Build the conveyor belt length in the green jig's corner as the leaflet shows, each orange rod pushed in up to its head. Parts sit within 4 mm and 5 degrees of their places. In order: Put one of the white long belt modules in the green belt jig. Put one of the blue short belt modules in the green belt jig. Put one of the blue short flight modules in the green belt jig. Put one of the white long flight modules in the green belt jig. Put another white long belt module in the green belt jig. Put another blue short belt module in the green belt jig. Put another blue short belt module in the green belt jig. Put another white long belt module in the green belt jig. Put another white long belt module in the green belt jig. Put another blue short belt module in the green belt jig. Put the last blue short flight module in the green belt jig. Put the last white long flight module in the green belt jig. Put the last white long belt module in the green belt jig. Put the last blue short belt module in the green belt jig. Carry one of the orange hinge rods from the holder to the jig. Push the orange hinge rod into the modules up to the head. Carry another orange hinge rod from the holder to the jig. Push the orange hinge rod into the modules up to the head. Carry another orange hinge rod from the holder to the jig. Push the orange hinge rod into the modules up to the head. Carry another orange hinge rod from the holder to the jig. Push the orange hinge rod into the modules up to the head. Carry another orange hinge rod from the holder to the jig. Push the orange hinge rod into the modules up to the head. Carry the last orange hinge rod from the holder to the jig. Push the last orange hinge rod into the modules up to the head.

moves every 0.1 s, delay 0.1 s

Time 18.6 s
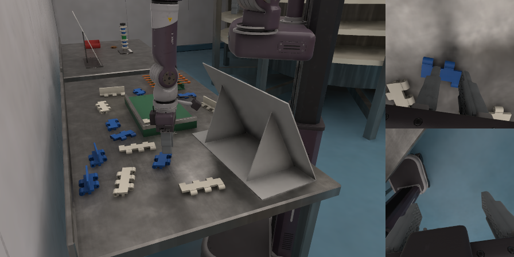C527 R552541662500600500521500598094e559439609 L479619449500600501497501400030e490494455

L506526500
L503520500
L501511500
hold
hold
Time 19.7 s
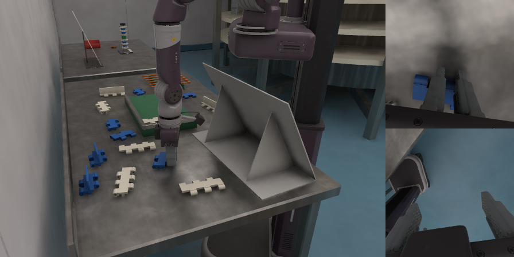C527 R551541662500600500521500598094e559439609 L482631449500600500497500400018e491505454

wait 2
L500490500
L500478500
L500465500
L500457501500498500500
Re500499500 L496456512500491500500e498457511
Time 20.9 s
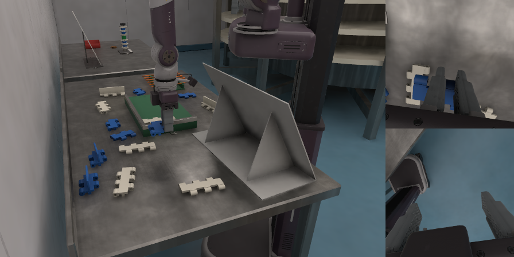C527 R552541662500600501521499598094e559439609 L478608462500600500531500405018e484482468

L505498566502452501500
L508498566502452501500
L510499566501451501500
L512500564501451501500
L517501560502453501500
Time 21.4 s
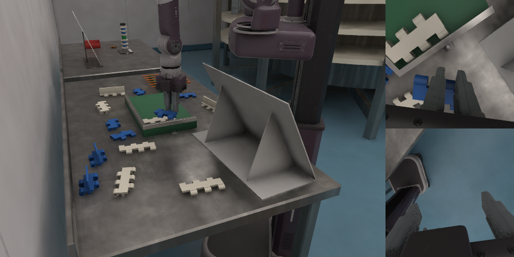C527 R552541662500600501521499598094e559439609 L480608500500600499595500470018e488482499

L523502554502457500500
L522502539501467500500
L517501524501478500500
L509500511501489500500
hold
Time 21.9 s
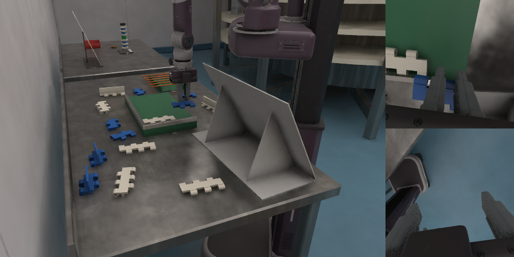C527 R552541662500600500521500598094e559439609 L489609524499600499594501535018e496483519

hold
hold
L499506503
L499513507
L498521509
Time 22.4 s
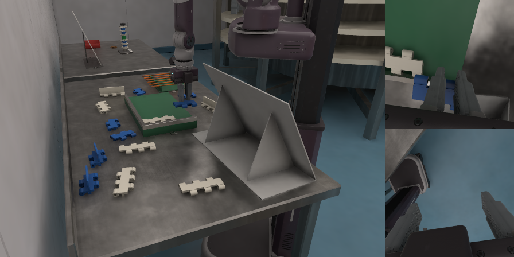C527 R551541662500600500521500598094e559439609 L490609525500600500593500538018e497484520

L496524510
L497523506
L498519501
L499512496
L500507494
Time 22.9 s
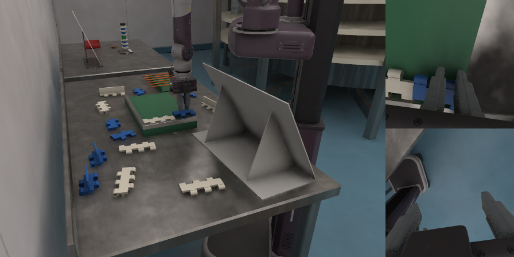C527 R551541662500600500521500598094e559439609 L488621530500600500593500538018e495496524

L500502496
hold
L501499499
hold
L501499499500500500510
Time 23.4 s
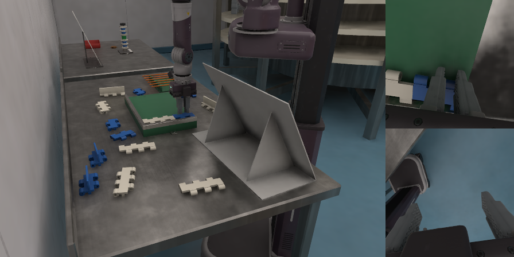C527 R552541662500600500521500598094e559439609 L488623528500600500593500538018e495498523

hold
hold
hold
L500498499
L500490499
L500480498
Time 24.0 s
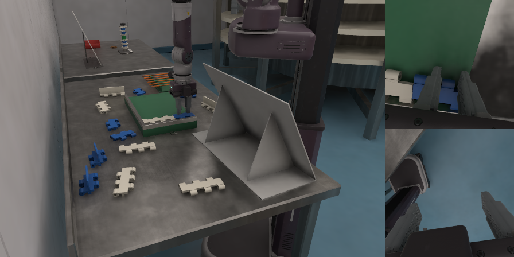C527 R552541662500600500521500598094e559439609 L488623528500600500593500538028e495497523

L498467492501502500500
L493461484500506500500
L483472467500514500500
L475490450500521499500
L470501440500525499500
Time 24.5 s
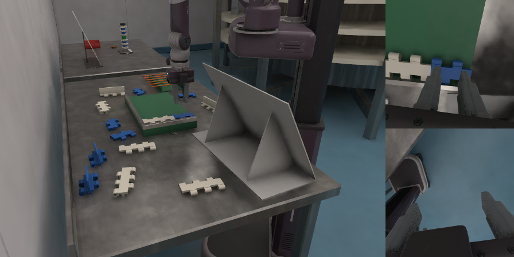C527 R552541662500600500521500598094e559439609 L486609524499600500595501532028e493483516

L468503438499526500500
L468504438499526501500
L470505439499526501500
L473504445499523500500
L475503452499520500500
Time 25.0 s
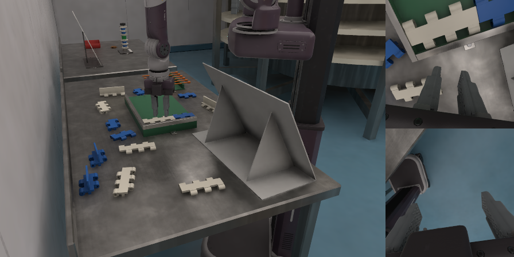C527 R551541662500600500521500598094e559439609 L468610491500600501599500483028e478484489

L478503458499518501500
L483503466500514501500
L487502473500511501500
L489501477499510500500
Re500502498 L490501478499509500500
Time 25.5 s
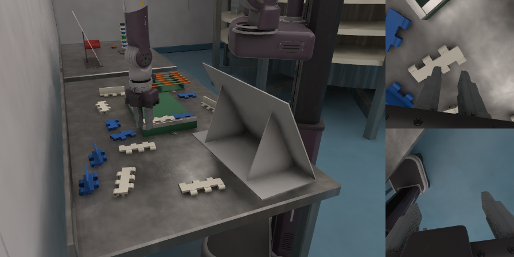C527 R551541662500600500521500598094e559439609 L458611471500600502590501456028e469486472

L489502478499509500500
L486504469499513500500
L476502454499519501500
L471504443500524500503
L469504439500526500500
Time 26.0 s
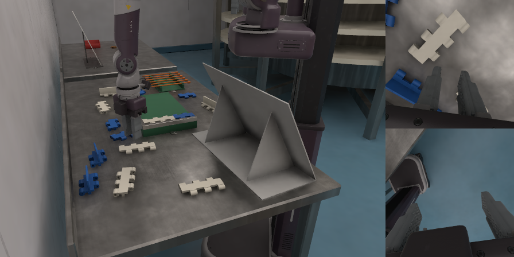C527 R551541662500600500521500598094e559439609 L450613456500600501577501436028e469489461

L469504439500526501500
L469504440499525501500
L474503449499521501500
L482502464499516501500
L489501479499510501500
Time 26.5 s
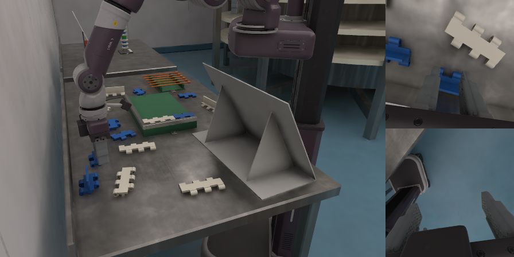C527 R551541661500600500521500598094e559439609 L434615426501600501543501410031e472503445

hold
L499499498
hold
L501499500
L503505501
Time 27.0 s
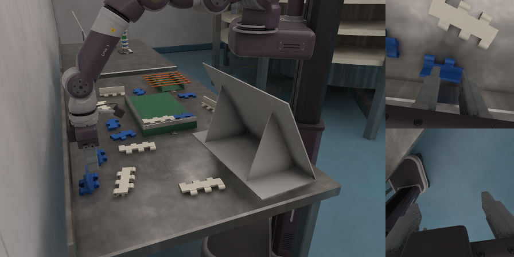C527 R551541662500600500521500598094e559439609 L431615420500600500534500406031e473508443

L505516501
L507525502
L506528502
L504526501
L503522500
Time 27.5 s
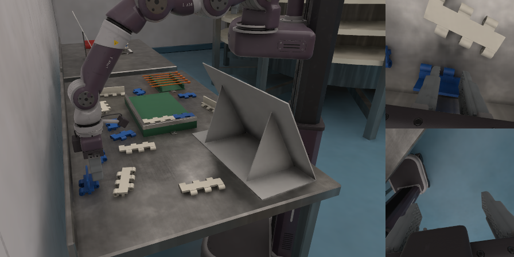C527 R551541662500600500521500598094e559439609 L433624421500600500535500406031e473515443

L502514500
L501506500
hold
hold
L501498500500500500469
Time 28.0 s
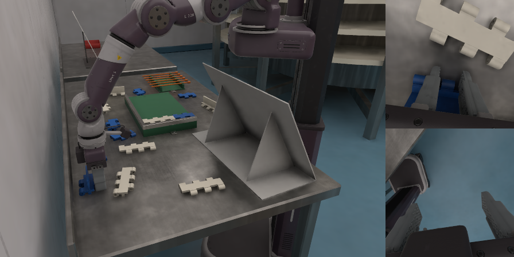C527 R551541662500600500521499598094e559439609 L434631421500600500535500406031e474522443

hold
hold
hold
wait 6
L501490500
L500479500
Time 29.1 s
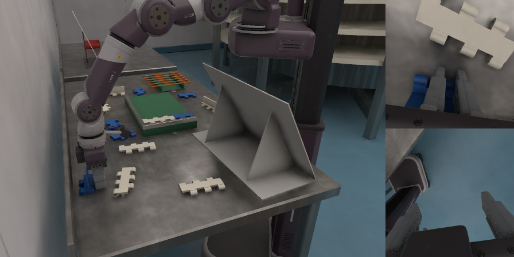C527 R551541662500600500521499598094e559439609 L434631421500600500535500406018e474522443

L500466500
L502458502
L504455510500496500500
L507459521501490500500
L512474539501482499500
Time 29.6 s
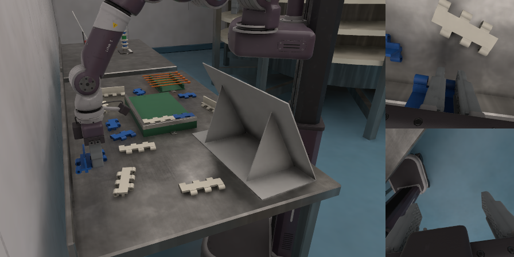C527 R551541661500600501521499598094e559439609 L434612423499600500538500408018e473503443

L516489554501475499500
L518498562500472499500
L518499563501471499500
L518500564501471499500
L518501563501471500500
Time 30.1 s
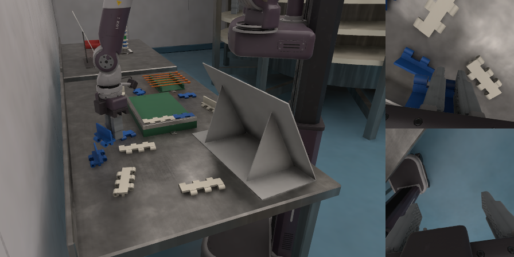C527 R551541662500600501521499598094e559439609 L441608449500600499571500430018e470488458

L519501563501470500500
L519500563501470500500
L518500563501471500500
L517501563501471500500
L518502563501471500500
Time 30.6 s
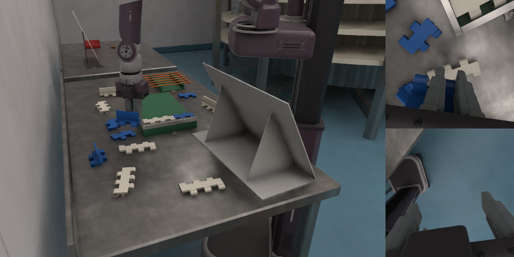C527 R551541662500600501521499598094e559439609 L449608482499600500597501475018e468484482

L518501563500471500500
L517500561500471500500
L516500557501473500500
L513500543501480500500
L509500528501487500500
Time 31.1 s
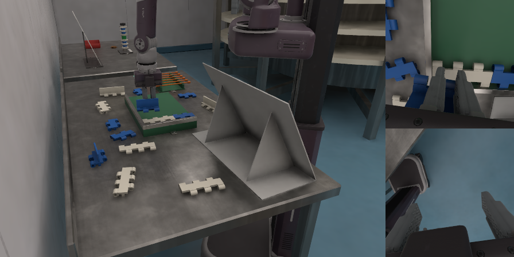C527 R551541662500600500521499598094e559439609 L457609513499600499597501526018e473485508

L504500514501493500500
hold
hold
hold
hold
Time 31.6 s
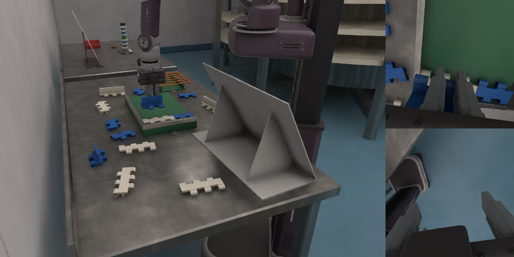C527 R551541662500600500521500598094e559439609 L459609521500600500593500538018e475485514

hold
hold
L501500498
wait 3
L498506507500499500500
L494513515
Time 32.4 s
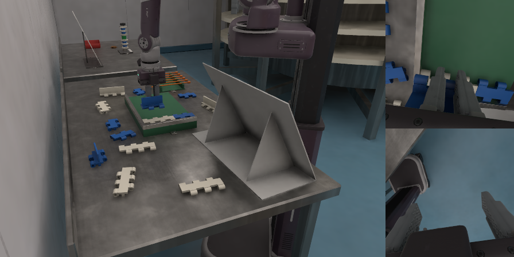C527 R551541662500600500521500598094e559439609 L459610521500600500593500537018e475485514

L491520520
L490524521
L493524513
L496520502
L501511493
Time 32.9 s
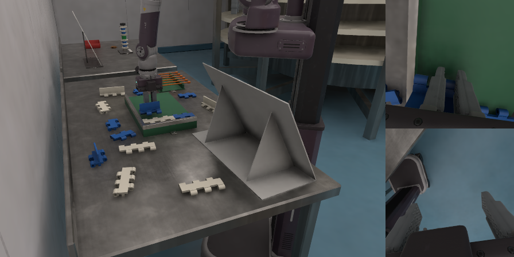C527 R551541662500600500521500598094e559439609 L455620530500600499592500538018e475497519

L504503489
L505500488
L505500489
L503500493
hold
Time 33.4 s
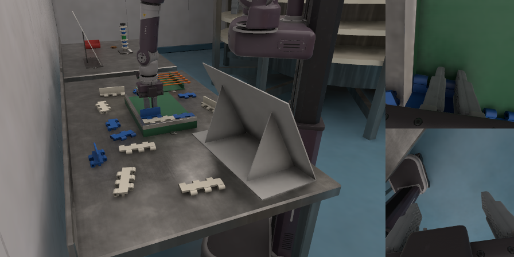C527 R552541662500600500521500598094e559439609 L456623526500600500592500538018e474500517

hold
hold
L501499499500499500510
L501499499500499500509
hold
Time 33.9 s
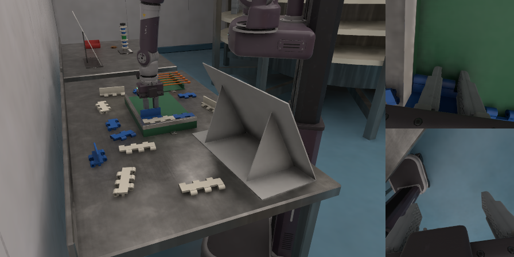C527 R551541662500600500521500598094e559439609 L456623526500600500592500539028e474500517

hold
L500494499
L500486499
L502475499500504500500
L506465501500511500500
L511466504500522500500
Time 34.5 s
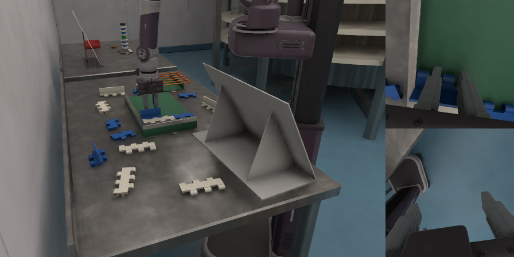C527 R551541662500600500521500598094e559439609 L456618526499600500593500537027e474494517

L517478507500534499500
L520490509500542499500
L521497510500545500500
L521501509500545500500
L521502509500545499500
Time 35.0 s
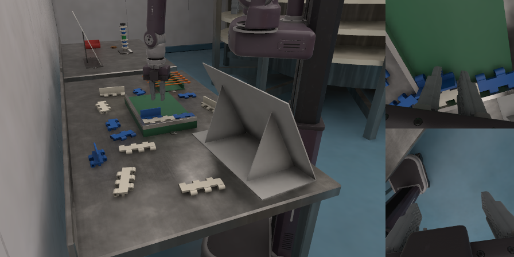C527 R552541662500600500521500598094e559439609 L463608529499600500599501486027e480484521

L522502509500545499500
L521501509500545500500
L521501509500545500500
L521502509500545500500
L521502510500545500500
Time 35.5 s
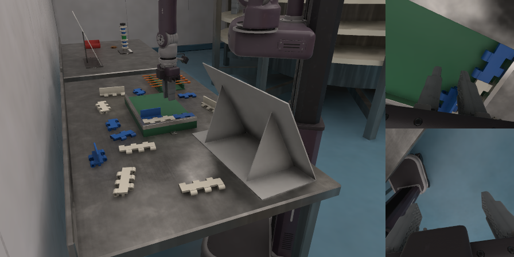C527 R551541662500600500521500598094e559439609 L474609535499600500557500418027e485484528

L522502509500545500500
L522502509501545500500
L523502508500545500500
Re500501501 L523502508500545500503e513502516
L522502508500544500500e513502516
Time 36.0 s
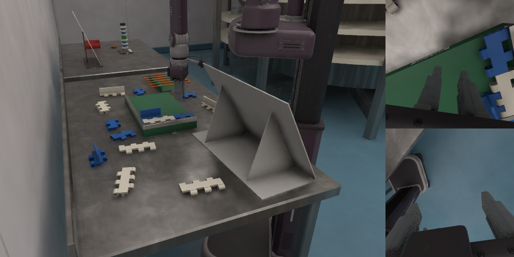C527 R551541662500600500521500598094e559439609 L484611541499600501479500402027e492485535

L522503507500545500500e514503516
L521503508500545501500e516503515
Re500501501 L521502508500545501500e516502516
L522502508500546500500e517502515
L522502509500546500500
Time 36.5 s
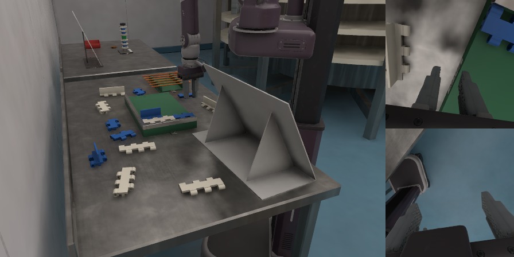C527 R551541662500600500521500598094e559439608 L496612547500600500411500455030e500486542

L521502509500545500500
L520502509500545500500
L520501510500545500500
L521502510500545500500
L521502509500545500500
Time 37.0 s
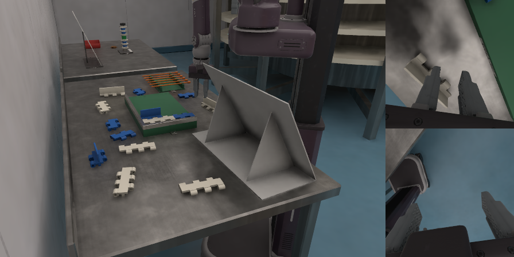C527 R552541662500600500521500598094e559439608 L506613552500600500404500527030e510487548

L518501508501540500500
L514501506501531500500
L508500503500519500500
L503500501500508500500
hold
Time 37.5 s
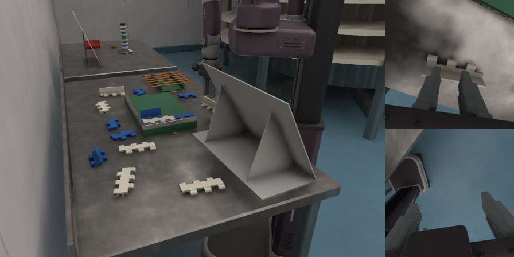C527 R552541662500600500521500598094e559439608 L515615557500600500444500583030e517488552

hold
hold
hold
L498510498
L495522498
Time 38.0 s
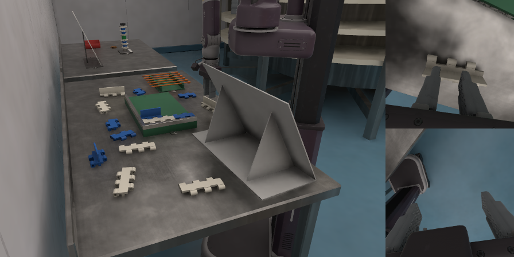C527 R552541662500600500521500598094e559439608 L515615557500600500445500584030e518488552

L494529498
L495530499
L497526498
L499519498
L501510499
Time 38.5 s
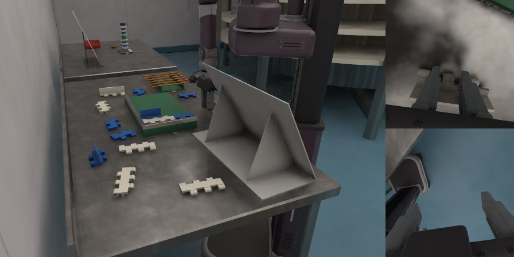C527 R551541662500600500521500598094e559439608 L513628557500600500445500584030e515502553

hold
hold
L500499499
hold
L500499499500500500470
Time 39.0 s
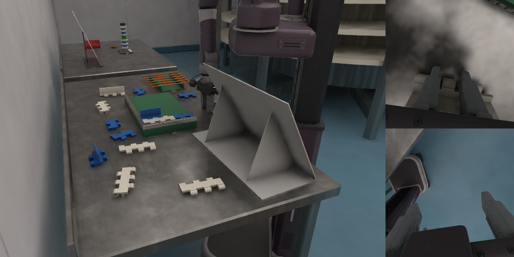C527 R552541662500600500521500598094e559439608 L513631557500600500445500583030e515505553

hold
hold
hold
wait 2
L500490499
L500479499
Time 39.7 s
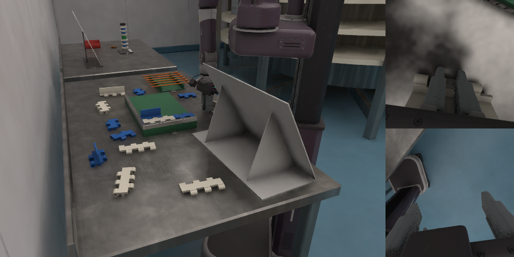C527 R552541662500600500521500598094e559439608 L513631557500600500445500584018e515505553

L500466499
L500458499500498500500
L497458497500486500500
L493464493500472499500
L489477490500461499500
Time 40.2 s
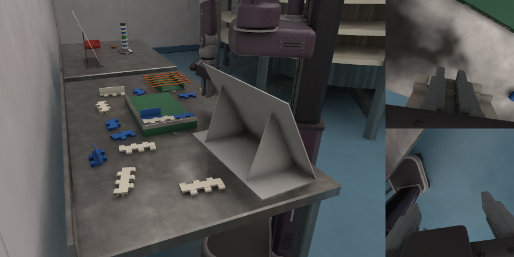C527 R552541662500600500521500598094e559439608 L512612556499600501434499576018e515488551

L488488489500456499500
Re500502501 L488495489500454499500e487496494
L488498489500453499500e487498495
L488499489500453500500e487500494
L488500489500453500500e487500493
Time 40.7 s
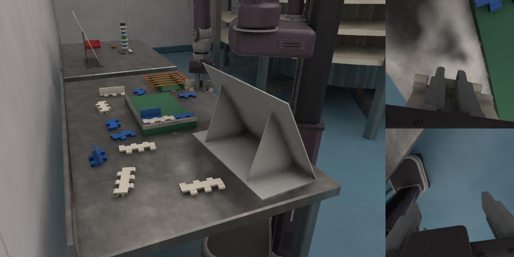C527 R552541662500600500521500598094e559439608 L505608551500600500400500505018e509482546

L488500489500453500500e487501493
L488500489500453500500e487501493
L488500489501453500500e487501493
L488500489501453500500e487501492
L488500489500453500500e488501492
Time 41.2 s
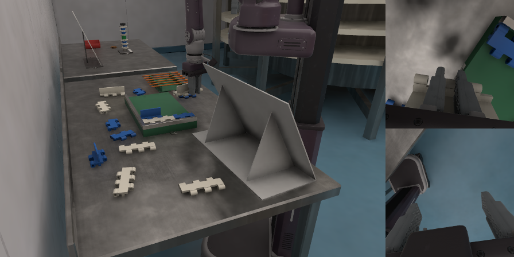C527 R552541662500600500521500598094e559439609 L499608546500600500425500434018e502482542

Re500502501 L488500489500453500500e488500492
L487499489500453500500
L488499489500453500500
L488500489500453500500
L488500489500453501500
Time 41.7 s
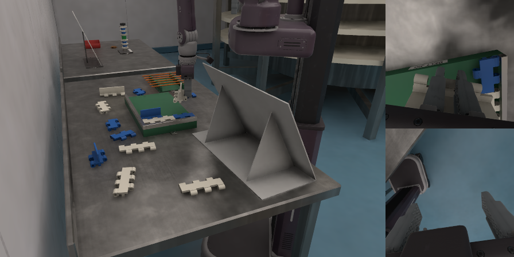C527 R551541662500600500521500598094e559439609 L492608540500600500508500400018e496482537

L488500489500453501500
L488499490500453500500
L488500489500453500500
Re500501501 L488500489500453500500e488501491
Re500502501 L489500489501453500500e488501492
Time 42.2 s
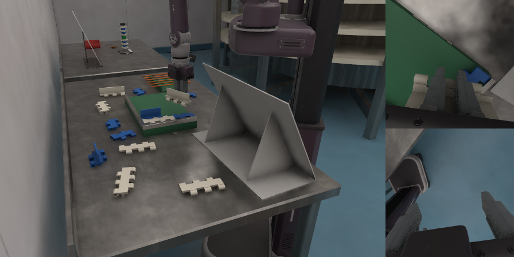C527 R551541662500600500521500598094e559439609 L486609535500600500576500434018e490483531

L489500489501453500500
L488500489500453500500
L488499489500455500500
L490499492500462500500
L493499494500472500500
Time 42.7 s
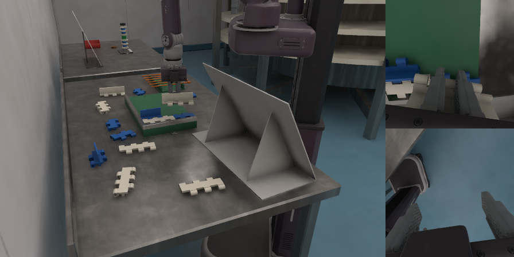C527 R551541662500600500521500598094e559439608 L479609530500600500599500513018e484483526

L497499496500485500500
hold
hold
hold
L498506507
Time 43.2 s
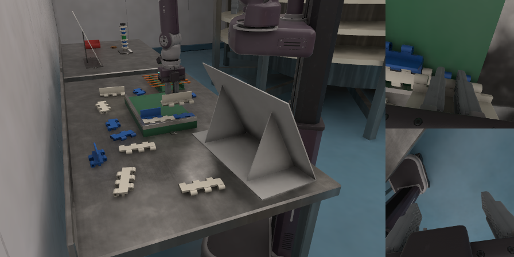C527 R551541662500600500521500598094e559439609 L477609528500600500592500538018e483483524

L495513515500500500500
L493520522
L493523523501499501500
L495523516
L497519506
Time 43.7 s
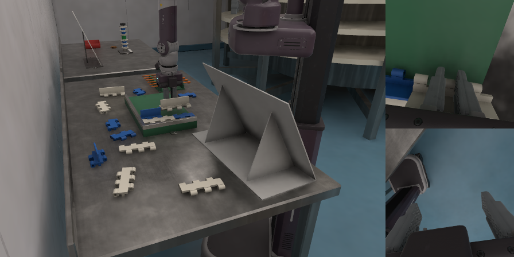C527 R551541662500600500521500598094e559439609 L474618537500600500592500539018e484492529

L498512499
L499505495
L502501491
L504499489
L504499489
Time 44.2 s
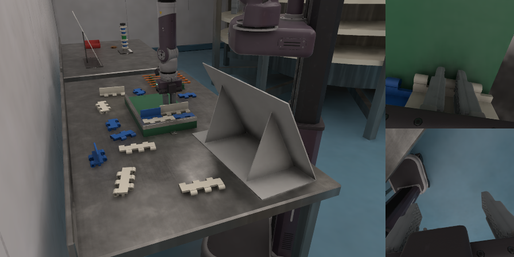C527 R551541662500600500521500598094e559439608 L474623536499600500592500539018e483498530

L504499490
L503499493
hold
hold
L501499499
hold
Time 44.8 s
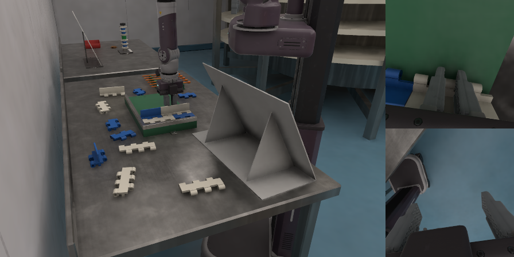C527 R551541662500600500521500598094e559439609 L475623533499600500592500539018e482497528

hold
L501499499500500500510
L501499499500500500509
hold
hold
L500498499
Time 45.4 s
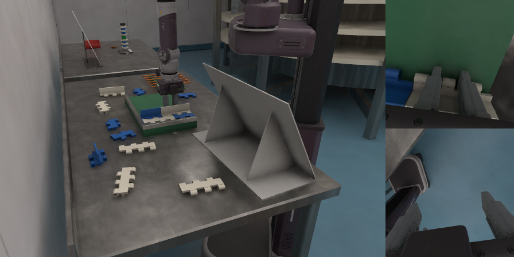C527 R551541662500600500521500598094e559439609 L475623533499600500592500539027e482497528

L500490499
Re500499501 L500479498500501500500e506481494
L499467491500504499500e506469488
L497461481500509499500e502464480
Re500499501 L493473461500519500500e494474467
